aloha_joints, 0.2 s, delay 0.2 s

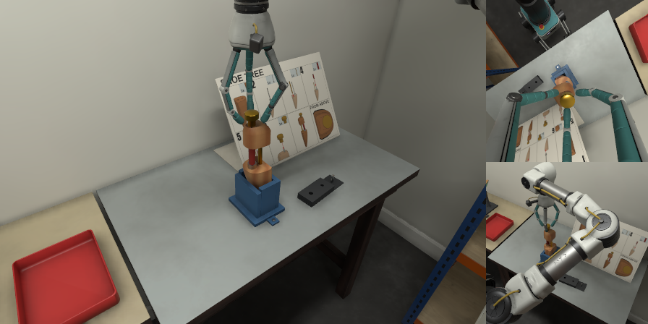R joints 125 35 -100 111 115 -90 50, 540 -91 276, 0 -2 -100, 92 40 -1, 41, tips 0 -26 199, 23 14 199, -23 13 199. Torso joints 276. Base. Camera 112 298 577, 61 -52 -59, -65 -76 -1
[2.187, 0.606, -1.745, 1.930, 2.003, -1.568, 0.868, 0.23, 0.000, -0.026, 0.199, 0.023, 0.014, 0.199, -0.023, 0.013, 0.199, 0.276, 0.000, 0.000, 0.000]

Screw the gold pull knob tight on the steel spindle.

[2.159, 0.612, -1.713, 1.929, 1.987, -1.589, 0.557, 0.23, 0.000, -0.027, 0.200, 0.023, 0.014, 0.199, -0.023, 0.014, 0.199, 0.277, 0.000, 0.000, 0.000]
